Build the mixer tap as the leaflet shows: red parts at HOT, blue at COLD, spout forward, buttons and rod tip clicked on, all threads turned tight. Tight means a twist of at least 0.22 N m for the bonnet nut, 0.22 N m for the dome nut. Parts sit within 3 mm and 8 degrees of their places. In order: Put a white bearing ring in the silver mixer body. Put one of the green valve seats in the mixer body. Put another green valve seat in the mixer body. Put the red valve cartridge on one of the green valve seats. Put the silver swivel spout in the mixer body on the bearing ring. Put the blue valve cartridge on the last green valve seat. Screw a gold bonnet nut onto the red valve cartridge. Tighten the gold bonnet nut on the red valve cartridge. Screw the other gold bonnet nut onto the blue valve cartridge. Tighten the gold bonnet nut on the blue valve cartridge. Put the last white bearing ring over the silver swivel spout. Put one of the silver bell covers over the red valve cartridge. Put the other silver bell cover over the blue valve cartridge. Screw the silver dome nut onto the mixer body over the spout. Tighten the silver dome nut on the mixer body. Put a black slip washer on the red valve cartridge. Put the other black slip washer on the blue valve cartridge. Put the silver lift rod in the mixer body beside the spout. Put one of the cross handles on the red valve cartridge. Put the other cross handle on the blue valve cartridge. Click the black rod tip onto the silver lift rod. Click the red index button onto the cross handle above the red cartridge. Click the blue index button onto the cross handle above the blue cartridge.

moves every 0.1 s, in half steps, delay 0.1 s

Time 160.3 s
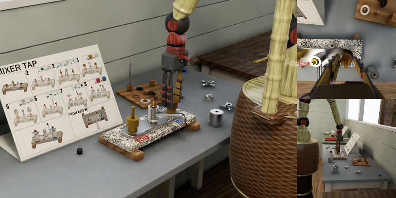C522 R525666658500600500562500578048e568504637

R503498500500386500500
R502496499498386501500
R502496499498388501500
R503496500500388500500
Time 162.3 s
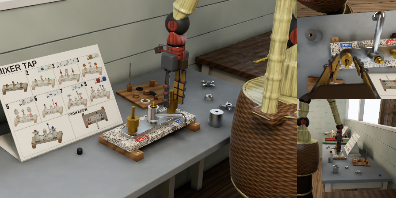C522 R525666658500600500431500427048e568504637

R503496500500500500460
hold
R503496500500500500460
R503496500500500500460
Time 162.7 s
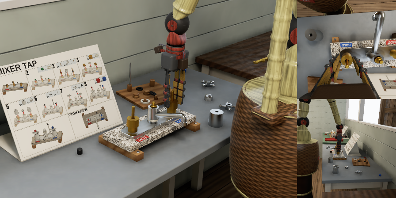C522 R525666658500600500432500427041e568504637

hold
hold
hold
hold
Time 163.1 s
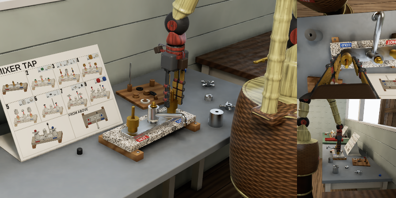C522 R525666658500600500432500427039e568504637

R504498502500546500500
R504498502500590500500
R504498502500614500500
R503498500500614500500
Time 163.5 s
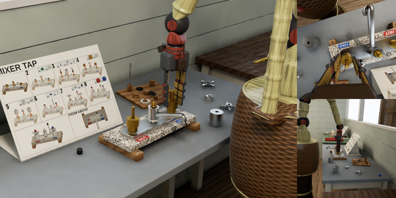C522 R525666658500600500413500451039e568504637

R503498500500616500500
R503498500500616500500
R503498500502614499500
R503498500502614499500
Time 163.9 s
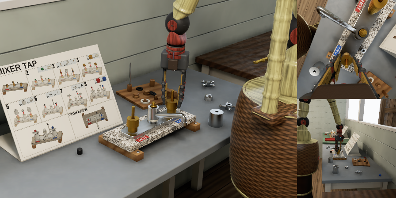C522 R525666658500600500405500530039e568504637

R503498500502614499500
R503498500500614500500
R503498500500614500500
R503498500500614500500
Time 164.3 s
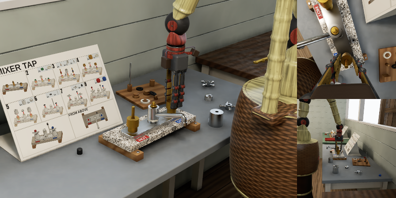C522 R525666658500600500456500590039e568504637

R503498500500614500500
R503498500500614500500
R501498502502614499500
R501498502502614499500
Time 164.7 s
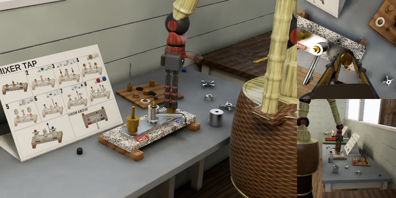C522 R525666658500600500536500593039e568504637

R503498503502614499500
R503498503503612500500
R503498503503612500500
R503498503502614499500
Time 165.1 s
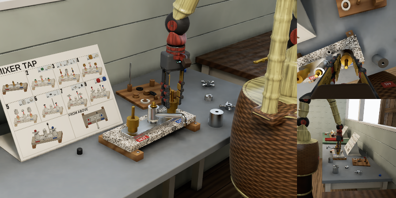C522 R525666658500600499592501539039e568504638

R503498503502614499500
R504498502502614499500
R504498502502614499500
R504498502502614499500
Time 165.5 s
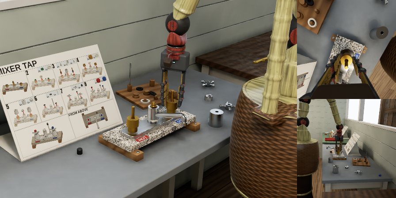C522 R525666658499600500591501459039e568504637

R504498502500614497500
R504498502500614497500
R504498502500614497500
R504498502500606500500
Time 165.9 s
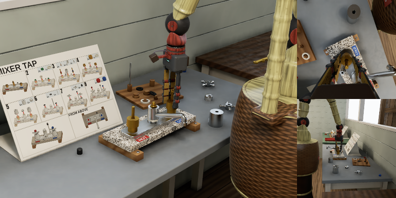C522 R525666658500600500533500406039e568504637

R504498502500568500500
hold
R504498502500504500500
hold
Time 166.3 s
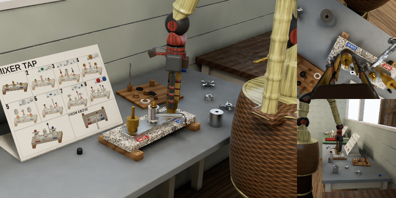C522 R525666658500600500483500401039e568504637

R504498502500500500510
R504498502500500500509
hold
hold
hold
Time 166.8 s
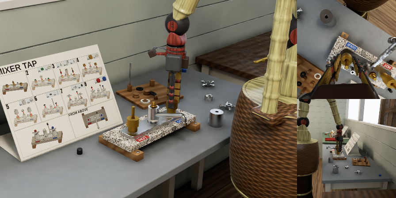C522 R525666658500600500482500402039e568504637

hold
hold
hold
hold
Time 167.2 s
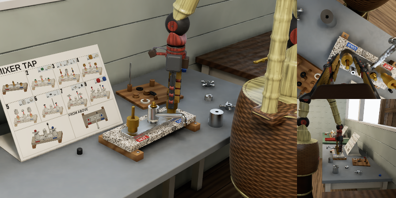C522 R525666659500600500482500402048e568504637

hold
R503496500
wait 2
R504496499500454500500
R503496500500408500500
R502498499500388500500
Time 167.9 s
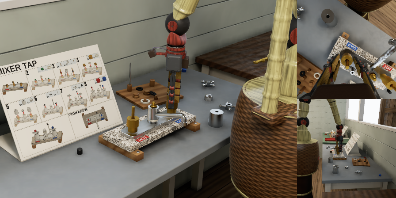C522 R525666658500600500493500400048e568504637

R502498499500388500500
R503498500500386500500
R503496500500386500500
R503496500500386500500
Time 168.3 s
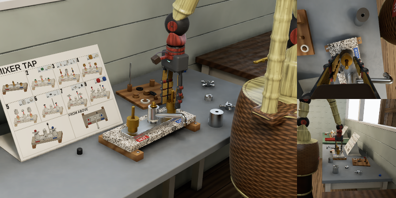C522 R525666658500600500568500426048e568504637

R504496499500386500500
R503496500497386500500
R503496500497386500500
R503498500500386500500
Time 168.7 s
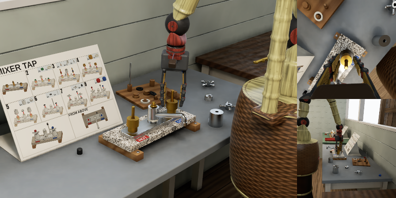C522 R525666658500600501599500489048e568504637

R504498499500386500500
R502496499500386500500
R503496500498388501500
R503498500498388501500
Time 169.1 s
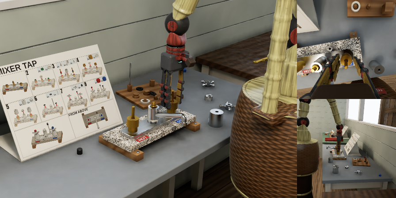C522 R525666658500600500569500572048e568504637

R503498500500386500500
R503496500500386500500
R502496499500386500500
R503496500498386501500
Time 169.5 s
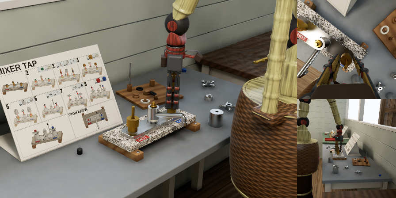C522 R525666658500600500495500600048e567504637

R503498500498386501500
R503498500500388500500
R502498499501386502500
R502496499498386501500
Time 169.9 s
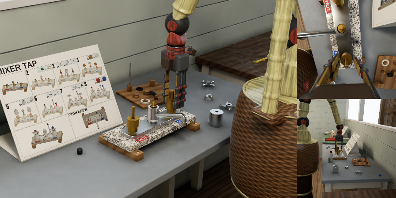C522 R525666659500600500424500565048e567504638

R504496499498386501500
R503496500500386500500
R503498500501386502500
R502496499500388500500
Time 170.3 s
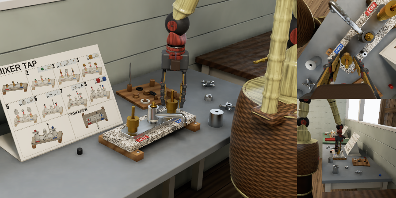C522 R525666658500600500401500490048e568504637

R504496499500394500500
R503496500498432501500
R503498500498474501500
R503498500500496500500
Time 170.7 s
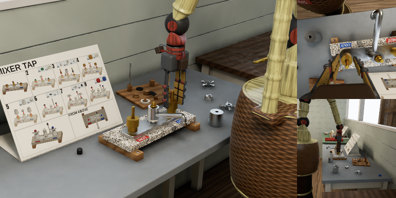C522 R525666658500600500430500428048e568504637

hold
hold
R502496499500500500460
R503496500500500500460
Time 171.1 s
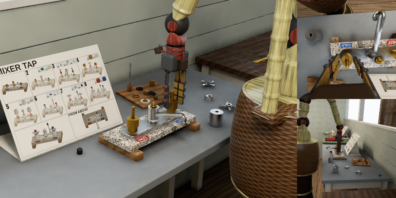C522 R525666658500600500432500427048e567504637

R503496500500500500460
hold
hold
R502498499500500500460
R503498500500500500460
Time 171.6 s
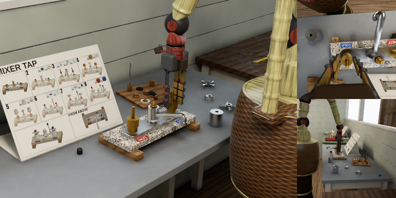C522 R525666658500600500432500427042e567504637

R504498502500500500490
R504498502500500500490
R504498502501502502490
hold
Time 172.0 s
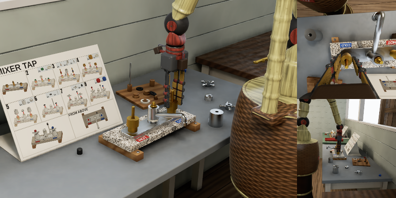C522 R525666658500600500432500427039e567504637

R504498502500500500500
hold
hold
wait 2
R504498502500542500500
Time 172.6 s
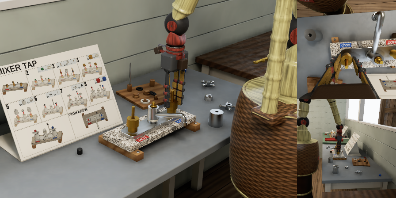C522 R525666658500600500431500427039e567504637

R504498502500584500500
R504498502500606500500
R504498502500606500500
R504498502502606499500
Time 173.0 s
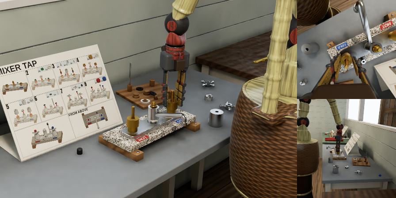C522 R525666658500600500406500466039e568504638

R504498502502608499500
R504498502502608499500
R504498502502608499500
R503498500502606499500
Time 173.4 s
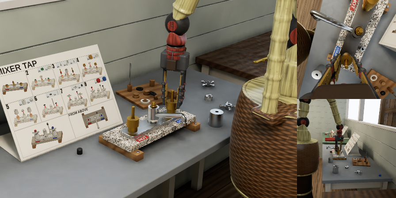C522 R525666658500600499408500540039e568504638

R503498500502606499500
R503498500500608500500
R503498500500608500500
R503498500500606500500
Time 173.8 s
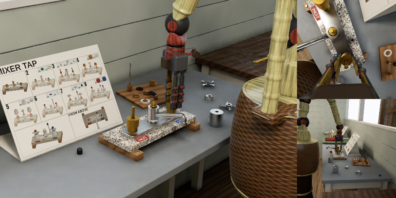C522 R525666658500600500461500592039e568504637

R503498500500606500500
R503496500500606500500
R503496500502606499500
R503496500502606499500
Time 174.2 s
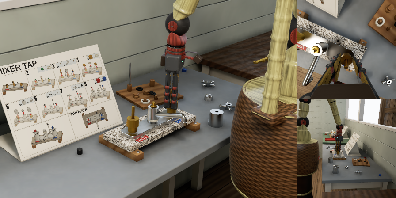C522 R525666658500600500536500593039e568504637

R503496500502606499500
R503496500502606499500
R503496500502606499500
R504498502501608502500
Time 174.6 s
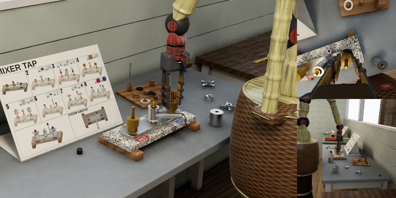C522 R525666658500600500590500544040e567504637

R504498502501602502500
R503498500502568499500
hold
hold
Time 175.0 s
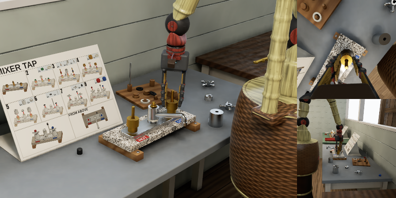C522 R525666658500600500598500482039e568504637

R503498500
R503498500500502500511
hold
hold
hold
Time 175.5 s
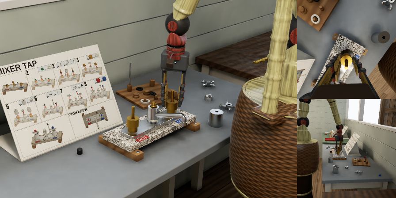C522 R525666658500600500598500480039e568504637

hold
hold
hold
hold
R503474500
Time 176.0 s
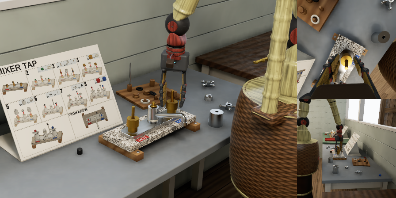C522 R525666658500600500598500479050e568504637

R503446500
R501414502500502500500
R499400508500504500500
R481412540500510500500
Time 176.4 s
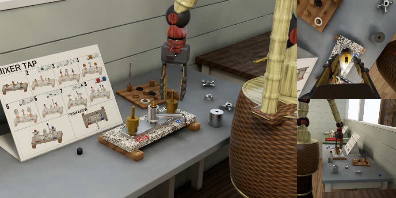C522 R525657658500600500598500479050e574498634

R464440575499514498500
R451468600499518498500
R446484606500522497500
R450496605502524499500
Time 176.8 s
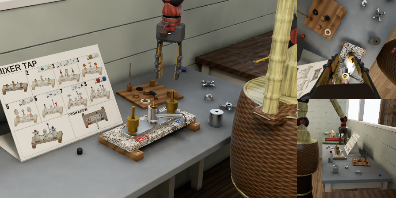C522 R519644671499600500595500470050e577495637

R452502601503524500500
R457520597501524502500
R457540592501524502500
R465570577501524502500
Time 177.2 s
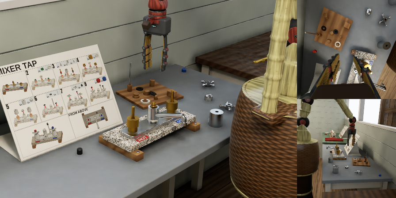C522 R508645693500600499589499454050e568502649

R474590556503522500500
R486598530504518502500
R495592512504514502500
R503576503503508503500
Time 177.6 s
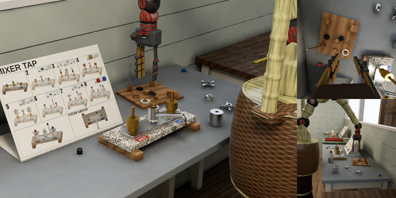C522 R502662706501600499581498441050e557516661

R504558499503504503500
R504536499
R503520497
R502508499
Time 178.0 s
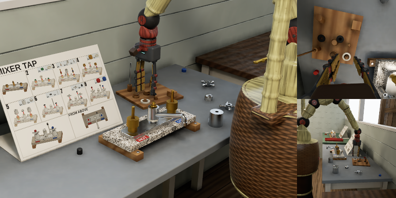C522 R502675706501600500578499437050e553525665

hold
hold
hold
R499510496500500500497
R498522491
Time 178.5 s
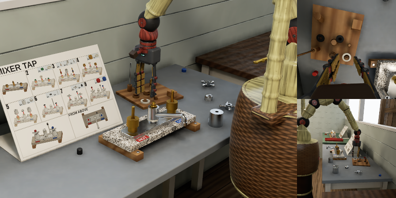C522 R502677706500600500578500437050e552525665

R498530491
R500526497
R504520499
R503510500
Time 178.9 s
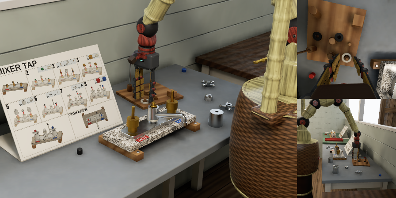C522 R501683705501600500578500437047e550529666

R502504499
hold
hold
R504496499500500500460
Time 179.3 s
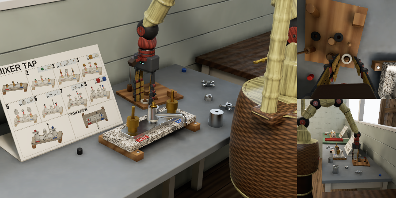C522 R501685705500600500578500437047e549531666

R504496499500500500460
R503496500500500500460
hold
hold
R502496499500500500460
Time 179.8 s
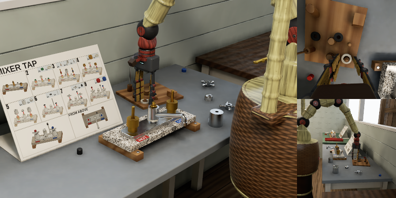C522 R501685705500600500578500437045e549531666

R502496499500500500461
hold
hold
R503474500
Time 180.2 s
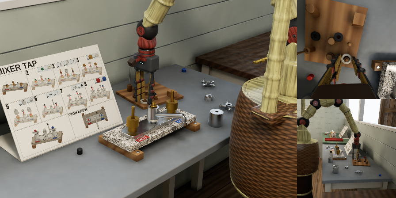C522 R501685705500600500578500437036e549531666

R503448500498498501500
R503418500498486501500
R505404496500474500500
R502400493500466500500
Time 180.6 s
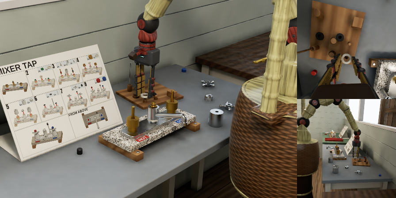C522 R501676705500600500580500440035e553525664

R502408487499462498500
R505422478499462498500
R504430468499462498500
R508442457499460498500
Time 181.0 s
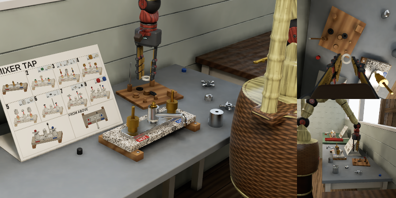C522 R501657702499600500593501463035e559513657

R508452451499460498500
R510464444499462498500
R510472441500462500500
R511482438498462501500
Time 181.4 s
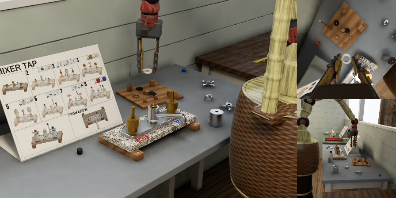C522 R502648692500600500599500490035e564505649

R511488438497462500500
R508492438499462498500
R508496438500462500500
R510496434498462501500
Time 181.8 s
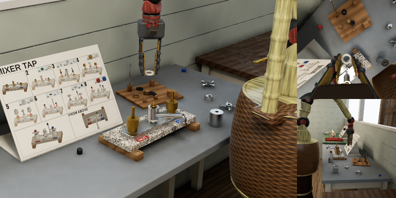C522 R504645680500600500598500517035e567501642

R512496434498462501500
R513496431499460498500
R513498429499460498500
R512498424497462500500
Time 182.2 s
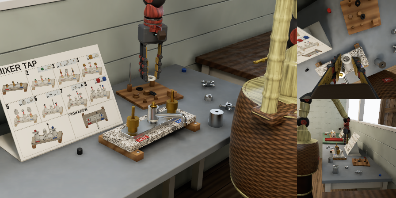C522 R505645666500600501590500544035e569499635

R512500419498464501500
R512504416498464501500
R512510419498468501500
R511518436497478500500
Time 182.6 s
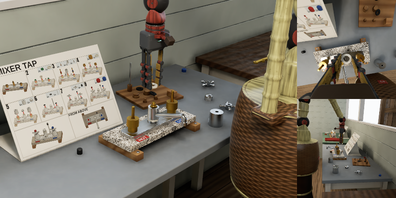C522 R507646649500600501575499566035e571497628

R508522457497488500500
R506520479
R505514493
R504506499500500500500
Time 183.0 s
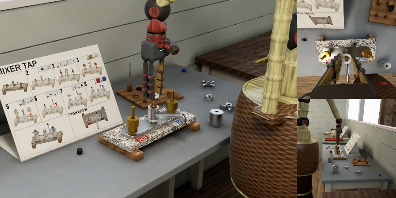C522 R508651639500600500567500574035e569498625

hold
hold
hold
hold
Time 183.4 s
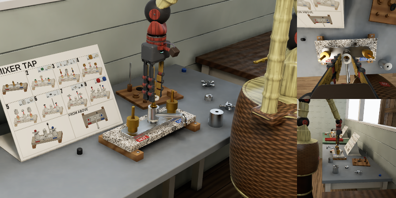C522 R508652639500600500567500574035e568498625

hold
R504508499
R506518498
R506522498
R502516499
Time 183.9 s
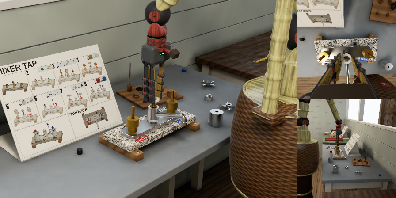C522 R509654639501600500567500574035e567499625

R503514500
R504512499
R503510500
R503508500
